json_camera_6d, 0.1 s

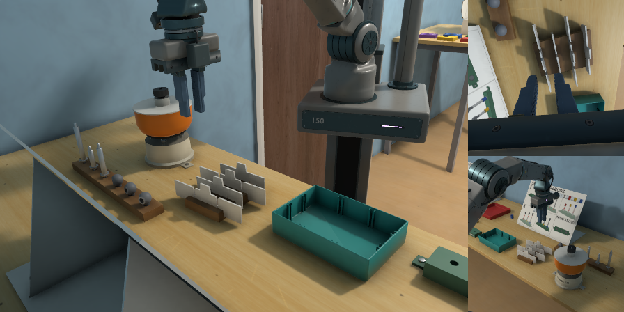R -74 -87 681, 6 90 43, 75 -32 58, 21. Camera 410, -5 -90 -43
{"arm": {"position": [-0.074, -0.087, 0.681], "rotation": [-0.660, -0.286, 0.694, 0.749, -0.322, 0.579], "gripper": 0.021}}

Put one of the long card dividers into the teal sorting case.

{"arm": {"position": [-0.077, -0.056, 0.671], "rotation": [-0.752, -0.237, 0.615, 0.656, -0.351, 0.668], "gripper": 0.021}}
